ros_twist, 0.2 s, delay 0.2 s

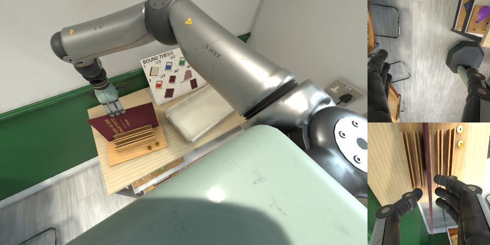R 606 20 1037, 0 0 -100, -98 17 0, 20, tips 0 -20 145, 23 17 147, 0 18 146, -23 19 146. L 389 580 1131, 0 0 -100, 0 -100 0, 126, tips 0 76 145, 23 -74 147, 0 -74 147, -23 -74 147. Base. Head -32 58. Camera 114 -33 1552, 44 -28 -85, -52 -85 0

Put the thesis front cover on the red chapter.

right_twist: {linear: {x: 0.000, y: 0.002, z: -0.037}, angular: {x: 0.00, y: 0.00, z: 0.00}}
right_gripper: {position: 0.004}
right_thumb: {thumb_x: 0.000, thumb_y: 0.044, thumb_z: -0.015}
right_index: {index_x: 0.000, index_y: -0.030, index_z: -0.010}
right_middle: {middle_x: 0.000, middle_y: -0.010, middle_z: -0.005}
right_ring: {ring_x: 0.000, ring_y: -0.017, ring_z: -0.005}
left_twist: {linear: {x: 0.000, y: -0.002, z: 0.001}, angular: {x: 0.00, y: 0.00, z: 0.00}}
left_gripper: {position: 0.126}
left_thumb: {thumb_x: 0.000, thumb_y: 0.000, thumb_z: 0.000}
left_index: {index_x: 0.000, index_y: 0.000, index_z: 0.000}
left_middle: {middle_x: 0.000, middle_y: 0.000, middle_z: 0.000}
left_ring: {ring_x: 0.000, ring_y: 0.000, ring_z: 0.000}
cmd_vel: {linear: {x: 0.000, y: 0.000}, angular: {z: 0.00}}
head: {pan: 0.00, tilt: 0.00}
